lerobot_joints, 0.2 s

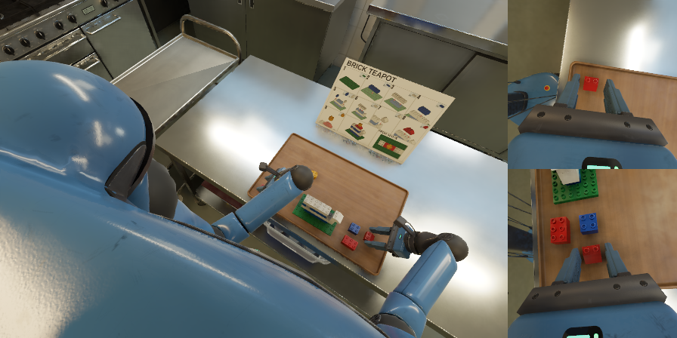R joints 16 11 77 34 -100 73, 480 -200 874, -4 59 -81, 100 6 0, 46. L joints -19 0 100 -32 -108 -79, 417 219 914, 1 53 -85, 100 -1 0, 46. Torso joints 787. Base. Camera 85 38 1696, 41 28 -87, 57 -82 0
{"right_j1.pos": 15.7, "right_j2.pos": 11.4, "right_j3.pos": 76.5, "right_j4.pos": 34.4, "right_j5.pos": -99.7, "right_j6.pos": 73.1, "right_grip.pos": 49, "left_j1.pos": -18.8, "left_j2.pos": -0.3, "left_j3.pos": 99.7, "left_j4.pos": -31.8, "left_j5.pos": -107.5, "left_j6.pos": -79.4, "left_grip.pos": 49, "t1.pos": 787.0, "forward.pos": 0.0, "left.pos": 0.0, "turn_left.pos": 0.0}

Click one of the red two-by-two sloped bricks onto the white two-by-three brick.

{"right_j1.pos": 15.6, "right_j2.pos": 11.3, "right_j3.pos": 76.3, "right_j4.pos": 34.3, "right_j5.pos": -99.3, "right_j6.pos": 73.0, "right_grip.pos": 49, "left_j1.pos": -18.8, "left_j2.pos": -0.3, "left_j3.pos": 99.6, "left_j4.pos": -31.8, "left_j5.pos": -107.5, "left_j6.pos": -79.4, "left_grip.pos": 49, "t1.pos": 787.0, "forward.pos": 0.0, "left.pos": 0.2, "turn_left.pos": 0.0}
